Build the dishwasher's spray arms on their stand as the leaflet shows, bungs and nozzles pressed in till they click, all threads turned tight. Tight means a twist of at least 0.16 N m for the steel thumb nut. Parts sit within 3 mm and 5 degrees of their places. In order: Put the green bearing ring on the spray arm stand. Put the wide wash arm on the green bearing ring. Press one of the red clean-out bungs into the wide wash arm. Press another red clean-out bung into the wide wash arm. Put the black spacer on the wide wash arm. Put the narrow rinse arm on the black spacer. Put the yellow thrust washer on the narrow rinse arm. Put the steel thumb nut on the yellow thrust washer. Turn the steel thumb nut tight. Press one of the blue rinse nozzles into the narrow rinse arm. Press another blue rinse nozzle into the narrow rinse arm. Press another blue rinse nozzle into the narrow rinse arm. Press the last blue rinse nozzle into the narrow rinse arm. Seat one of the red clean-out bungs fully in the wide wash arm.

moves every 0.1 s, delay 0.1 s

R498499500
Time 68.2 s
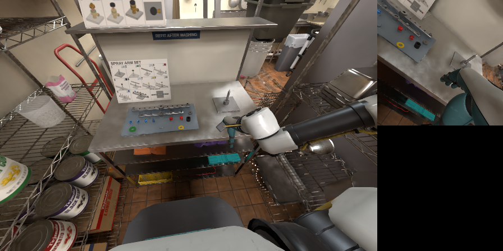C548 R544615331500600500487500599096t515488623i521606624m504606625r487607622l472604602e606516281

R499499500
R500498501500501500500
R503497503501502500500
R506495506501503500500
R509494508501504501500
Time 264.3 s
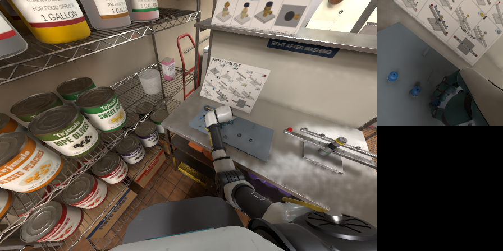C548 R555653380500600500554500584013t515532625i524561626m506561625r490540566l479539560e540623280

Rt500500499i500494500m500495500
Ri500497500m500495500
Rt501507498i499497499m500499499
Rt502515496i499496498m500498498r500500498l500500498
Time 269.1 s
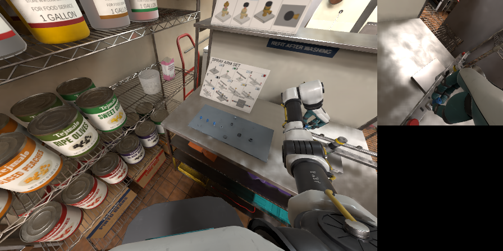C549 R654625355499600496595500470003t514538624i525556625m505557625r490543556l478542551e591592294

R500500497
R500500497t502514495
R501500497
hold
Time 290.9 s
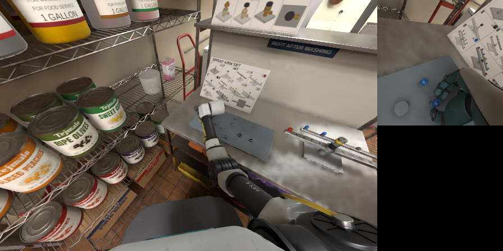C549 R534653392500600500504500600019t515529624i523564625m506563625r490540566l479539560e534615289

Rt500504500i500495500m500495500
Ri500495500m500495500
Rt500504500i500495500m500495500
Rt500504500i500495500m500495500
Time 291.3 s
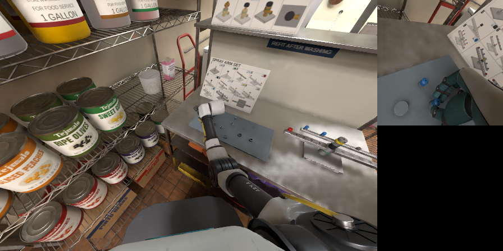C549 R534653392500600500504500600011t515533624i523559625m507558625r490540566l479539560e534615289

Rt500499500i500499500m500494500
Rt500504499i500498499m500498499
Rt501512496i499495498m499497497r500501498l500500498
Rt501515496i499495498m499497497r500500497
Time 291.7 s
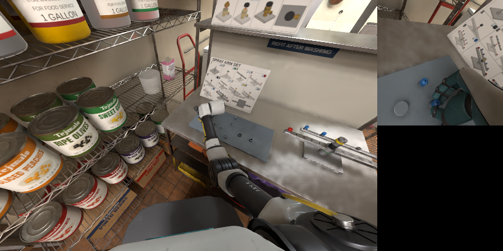C549 R534653392500600500504500600008t515533624i524557625m506556625r490540566l479539559e534615290

Rt501512496m499496497r500500497l501500497
R499496499t501512497i499493498m500494498r500500497
R499491499r500500497l501501498
R499485499t501511496r500500497l500500498
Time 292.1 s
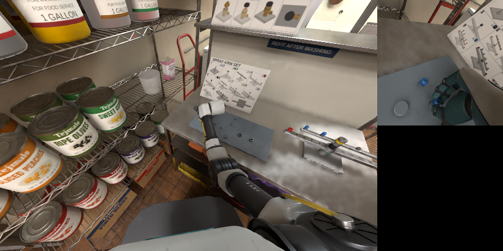C549 R534653392500600500504500600006t515535624i524557626m506556625r490540562l479539556e534615289

R499482499t501512496m500494497r500500497l500500498
R503481496500502500500t501513496l500500498
R512483492500506500500t501513496i498492497r500501497l500501498
R522482487500510500500l500501498
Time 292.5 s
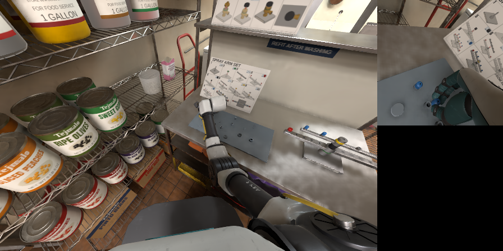C549 R535646392500600500506500600006t515535624i524557626m507555625r490540559l479540553e534615290

R531478482500514500500
R536474479500517500500
R537474478500518500500t502515495i498492497m499493497r500501499l500501499
R537474479500518499500t502516494i498491496m499493496
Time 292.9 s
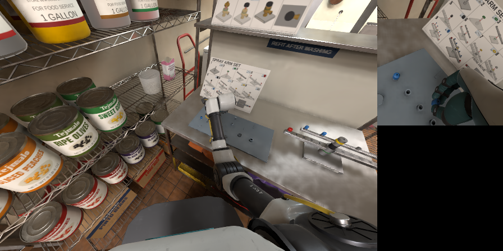C549 R548638385499600500527500596006t515535624i524557625m507555625r490541557l478541552e538618287

R537474479499517499500r500501499
R537473479499518500500r499502499
R537474478499518500500
R537474478500518500500
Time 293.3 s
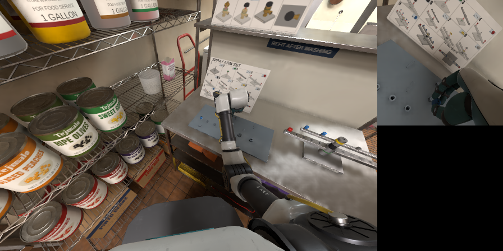C549 R566626375499600500553500585006t515535624i524557625m506555625r490543556l478542551e549619286

R537474479500517500500
R533476481499515499500
R526480484499512499500
R516487489500508500500
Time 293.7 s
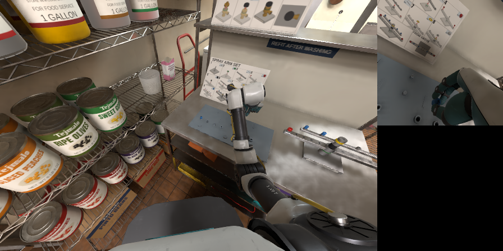C548 R578618369500600500569500573005t515535624i524557625m506555625r489543556l478542551e557618287

R507492495500504500500
R500497498
hold
hold
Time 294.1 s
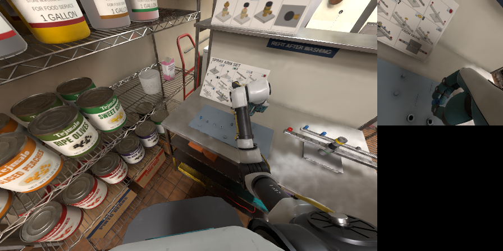C548 R581616367499600500573500569005t515535624i524557625m506555625r489543556l478542551e561617287

B500499499
B501494490
B502484474
B503473458
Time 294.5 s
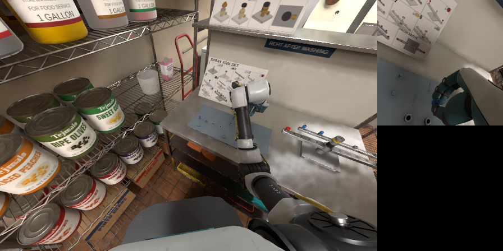C548 R582616367500600500572500569005t515535624i524557625m506555625r489543556l478542551e563617288

B503465445
B504461438
B504461437
B503465444
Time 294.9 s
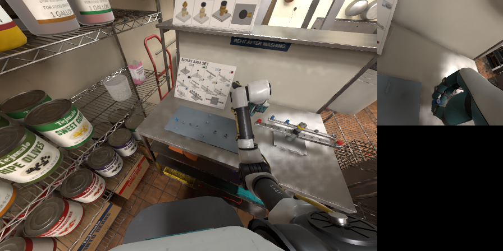C549 R582616367499600500572500569005t515535624i524557625m506555625r489543556l478542551e557617287

B502472456
B502483473
hold
hold
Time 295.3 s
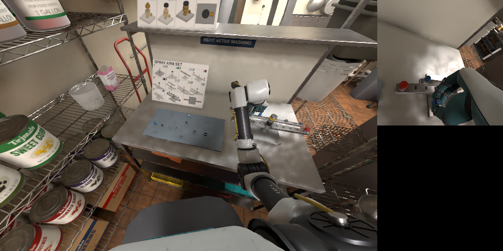C549 R580616367499600500572501569005t515535624i524557625m506555625r489543556l478542551e557617287

Ri497490497m500494498
hold
hold
hold
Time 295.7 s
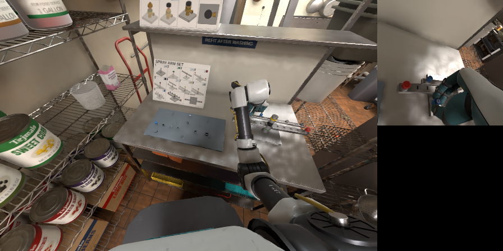C548 R582616367500600500572500569006t515536624i524558626m506555625r489543556l478542551e561617287

hold
hold
hold
hold
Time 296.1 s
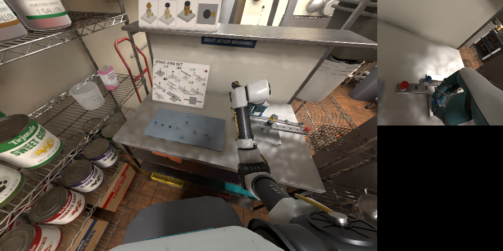C548 R581616367499600500572500569006t515536624i524558626m506555625r489543556l478542551e560617287

R510498498500504500500
R522498497500508500500
R534498497500513500500
R541498497500516500500
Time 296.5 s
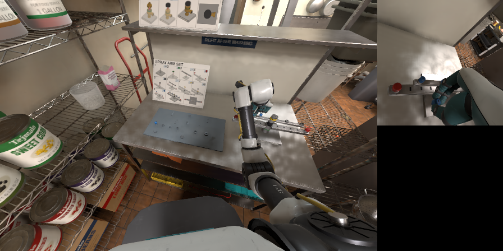C548 R589616367499600500579501561006t515536624i524558626m506555625r489543556l478542551e567615287

R545498496500517500500t501515495i498489495
R545498496500517499500
R546498496501518499500
R546497496501518499500
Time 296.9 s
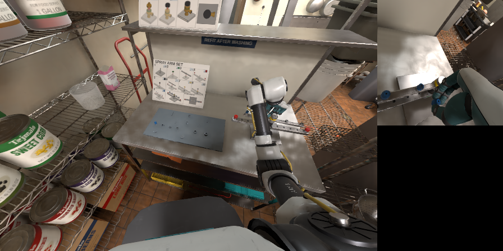C548 R606616366499600500590501543006t515535624i524557625m506555625r489543556l478542551e575611287

R546497495500518500500
R545498496500518500500
R545498496500517499500
R543498496500516499500
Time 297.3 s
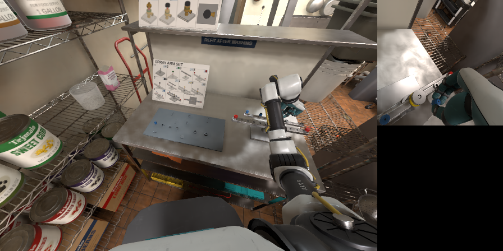C548 R625616365499600500598501518006t515535624i524557625m506555625r489543556l478542551e584604289

R536497496500514499500
R526497497501511499500
R513498497
R504498498500502500500
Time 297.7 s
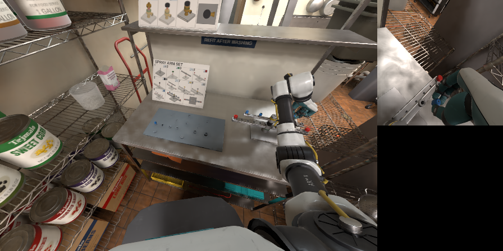C549 R639616364500600500600500500006t515535624i524557625m506555625r489543556l478542551e588597292

hold
hold
hold
R498503502500500498500
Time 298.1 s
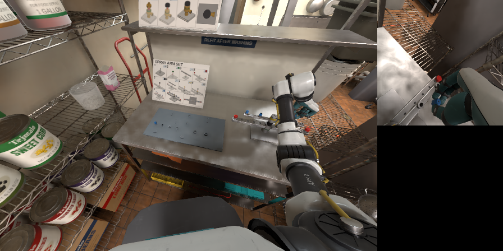C549 R639616364499600500600501500006t515535624i524557625m506555625r489543556l478542551e588597293

R498508506501500496500
R497510508501500496500
R497509507501499496500
R498507504
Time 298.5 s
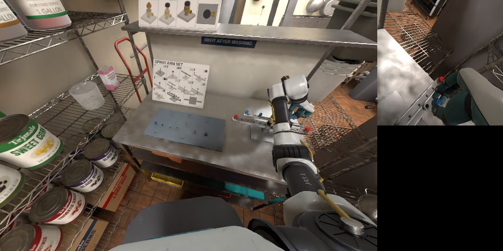C549 R639620367504600501600496500006t515535624i524557625m506555625r489543556l478542551e585598294

R499506500500500499500
R499505499
R499504498
R498502498
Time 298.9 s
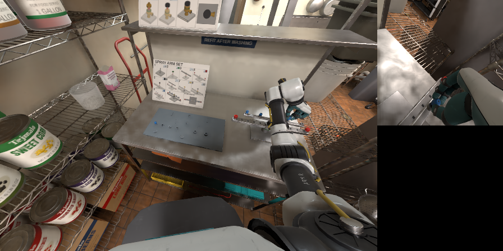C549 R639623368505600501600495500006t515535624i524557625m506555625r489543556l478542551e584599294

R498501499
hold
R497500499
R497500499
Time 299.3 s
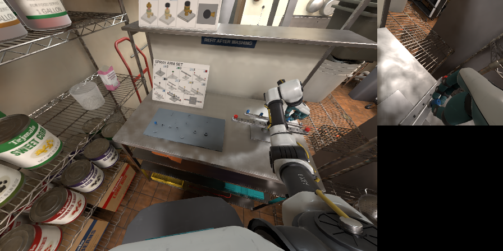C548 R639624368505600501600495500006t515535624i524557625m506555625r489543556l478542551e584599294

R497500499t503516495m499493496
R496500500
hold
R499500499501500503500
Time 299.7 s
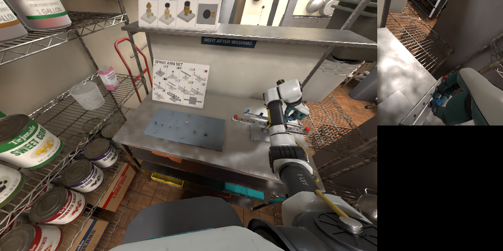C548 R638624368506600501600494500005t515536624i524557625m505555625r489543556l478542551e583600294

R500501498502500507500
R501501498502500508500
R500502498502500507500
R499503499
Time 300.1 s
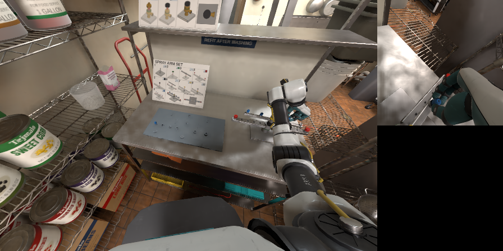C548 R639625368497600504600503500005t515536624i524557625m505555625r489543556l478542551e586598293

R498505499501500503500
R497506499
R497507500
R497508500
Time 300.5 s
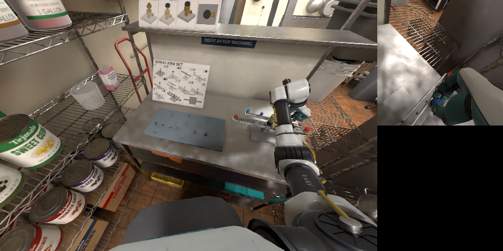C548 R639626368495600505600505500005t515536624i524557625m505555625r489543556l478542551e587598293

R496508500
R497509500
R497509500
R497506499
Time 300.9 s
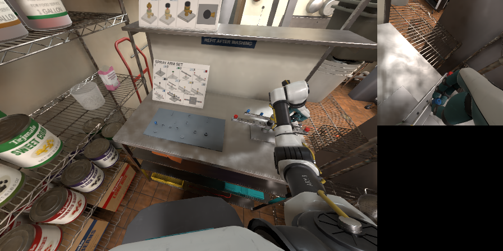C548 R639627368495600505600505500005t516536624i524557625m505554624r489543556l478542551e587598293

hold
hold
R497503500498500497500t501515495i497488496m501494498
R496498500497499494500
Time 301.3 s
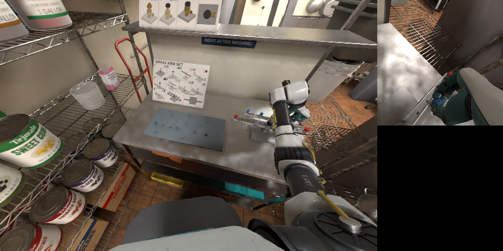C548 R639627368495600505600505500005t516536624i524557625m505554624r489543556l478542551e587598293

R495494500497499494500
R495491501499499496500
R495491500500499498500
hold
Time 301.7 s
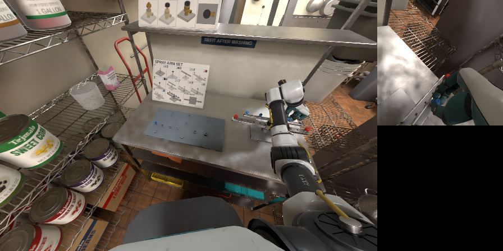C549 R638625368502600502600498501006t516536624i524558626m507555625r489543556l478542551e584599293

hold
hold
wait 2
R498499500t500507498i499493498m500497499
Rt500499500i500499500m500499500
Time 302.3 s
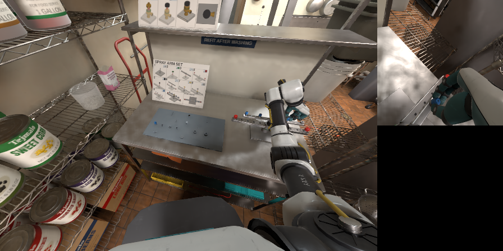C549 R638625368503600502600497501006t516536624i524558626m507555625r489543556l478542551e584600293

R498500499t500498500i500502500m500502500
R498498499t500496500i499504500m500504500
R498489499t500491500i500508499m500511499r500499502l500499501
R497477498t499493500i499507499m500512499r501497503l500500503
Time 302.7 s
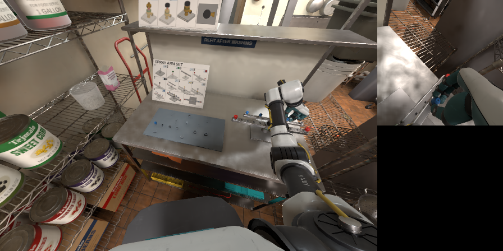C548 R638625368502600502600498501011t516534624i524562626m507558626r489543556l478542551e584600293

R489469492500498500500t499496500r500499505l500499503
R478470487500496500500i500501500m500502500r500499503l501498506
R467485481499495500500i500499500m500498500r500500502
R461502478499494501500i500498500r500499505l501499504
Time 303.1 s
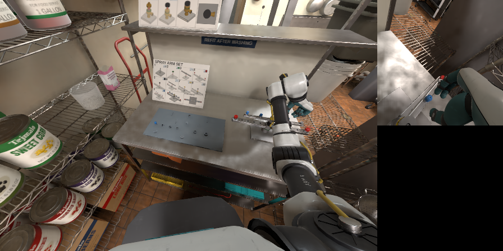C549 R634615365502600502600498504027t515527624i523569625m507569625r490541560l478540555e585600292

R458514476499493501500
R459515477499493501500r500499503
R466513481499494501500r500500502
R475509486499496501500
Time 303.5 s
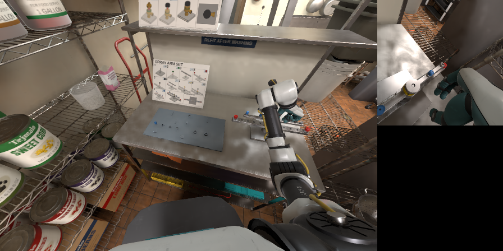C548 R616619356502600502599498514025t515527624i523567625m507567625r490540565l479539559e584612281

R486505492
R494501497500499500500
R498499499
hold
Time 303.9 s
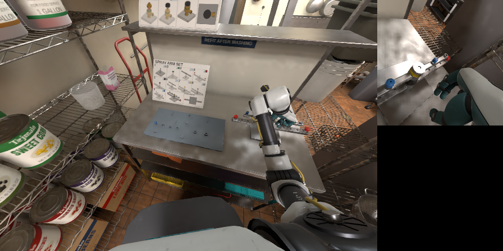C548 R611622353501600501599499517025t515527624i523567625m507567625r490540566l479539559e582614279

hold
B500501503
B502504511
B503510523
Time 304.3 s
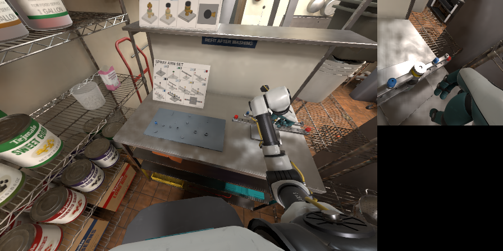C548 R611622353501600501599499517025t515527624i523567625m507567625r490540566l479539559e582614279

B505515535
B506519546
B507524556
B508527563
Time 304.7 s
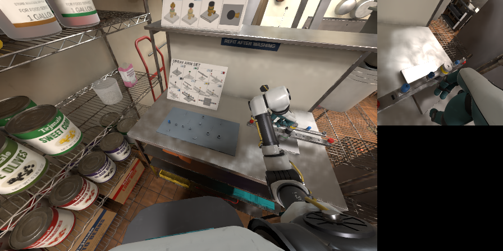C548 R610622353501600501599499517025t515527624i523567625m507567625r490540566l479539559e584614277

B508530570
B509531574
B509533577
B509533577
